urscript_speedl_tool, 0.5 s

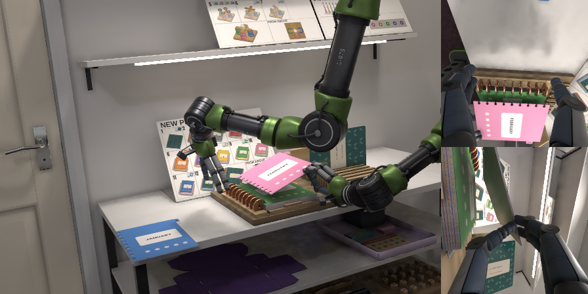R 237 393 1402, -60 -36 72, 2 -90 -43, 0, tips 0 -6 144, 12 6 146, -12 8 146. L -52 399 1404, 19 98 8, -37 0 93, 126, tips 0 72 146, 12 -71 147, -12 -72 147. Base. Camera 1295, -2 21 98, 100 8 0

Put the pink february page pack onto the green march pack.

speedl(in_tool([0.009, -0.032, -0.012, 0.01, -0.01, 0.01]), a=5) # right
rq_move(255) # right
set_thumb([0.000, -0.003, 0.001]) # right
set_index([0.000, 0.000, 0.000]) # right
set_middle([0.000, -0.002, -0.002]) # right
speedl(in_tool([-0.001, 0.000, 0.000, 0.00, 0.00, 0.00]), a=5) # left
rq_move(1) # left
set_thumb([0.000, 0.000, 0.000]) # left
set_index([0.000, 0.000, 0.000]) # left
set_middle([0.000, 0.000, 0.000]) # left
set_base([0.000, 0.000, 0.000])
